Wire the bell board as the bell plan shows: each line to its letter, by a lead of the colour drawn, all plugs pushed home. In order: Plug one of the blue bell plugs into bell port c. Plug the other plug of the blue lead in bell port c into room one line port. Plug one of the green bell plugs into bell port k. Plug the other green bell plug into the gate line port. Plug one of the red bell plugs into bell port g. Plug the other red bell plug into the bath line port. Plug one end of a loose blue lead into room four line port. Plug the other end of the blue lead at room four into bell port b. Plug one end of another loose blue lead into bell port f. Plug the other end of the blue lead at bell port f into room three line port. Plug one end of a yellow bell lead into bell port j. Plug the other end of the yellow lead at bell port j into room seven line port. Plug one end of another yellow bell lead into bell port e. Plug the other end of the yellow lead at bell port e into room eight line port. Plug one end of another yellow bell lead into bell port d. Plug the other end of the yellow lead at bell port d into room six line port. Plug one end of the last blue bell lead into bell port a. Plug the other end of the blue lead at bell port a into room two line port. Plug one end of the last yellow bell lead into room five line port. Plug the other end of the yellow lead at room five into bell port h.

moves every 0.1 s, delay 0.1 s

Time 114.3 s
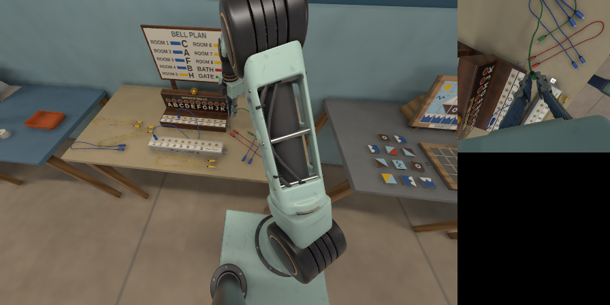C557 R504625398508599507561501421013e511518316

R481500512517475484500e472497475
R482501517518475486500e476498477
R484502520520475488500
R485504522521474490500
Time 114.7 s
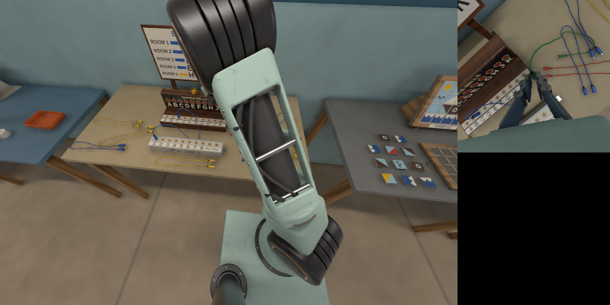C557 R496624403522590538586500450013e500516305

R486510519520476493500
R490517514518480495500
R495528508514485497500
R498534503509490498500
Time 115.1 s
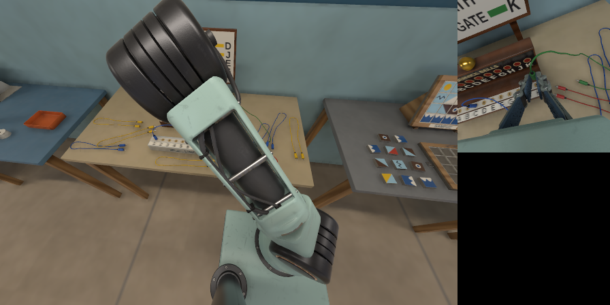C557 R491630411512573567598500481013e486520297

R502530501505495499500
R502524500
R501513499
R501504500
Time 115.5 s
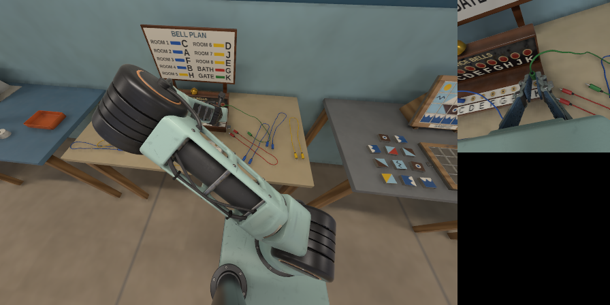C557 R491642411509568572599500488013e472535296

hold
hold
hold
hold
